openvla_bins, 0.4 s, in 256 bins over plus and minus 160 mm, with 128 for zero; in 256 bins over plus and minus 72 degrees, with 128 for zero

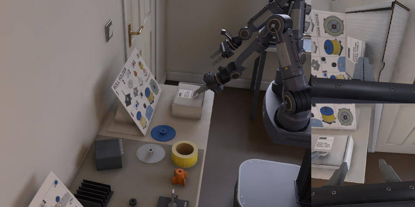R 319 -242 2003, -70 57 43, 4 -57 82, 70. L 227 -63 1906, -73 45 51, 65 69 32, 0. Base. Camera 1141, 0 -82 -57

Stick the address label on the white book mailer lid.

128 128 128 128 128 128 163 128 128 128 128 128 128 48 128 128 128
